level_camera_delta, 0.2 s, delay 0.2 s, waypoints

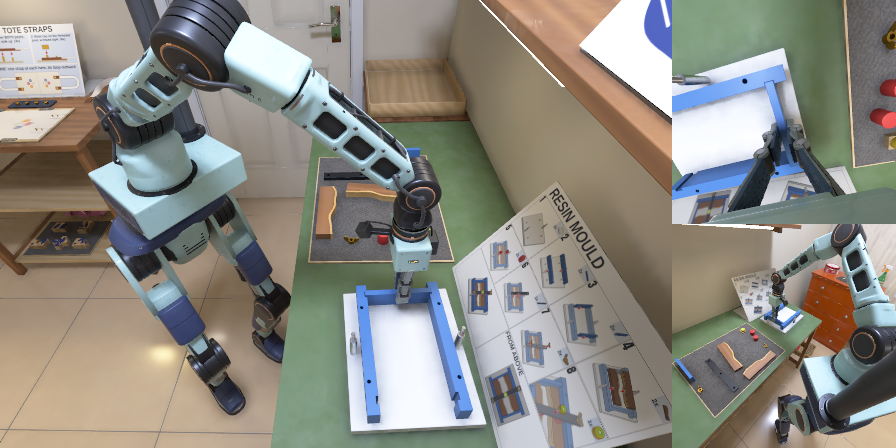R 110 641 451, 0 100 -1, -3 1 100, 11. Base. Camera 709, -3 70 72, 100 4 0

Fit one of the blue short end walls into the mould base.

R500505499500500499489 B500500500
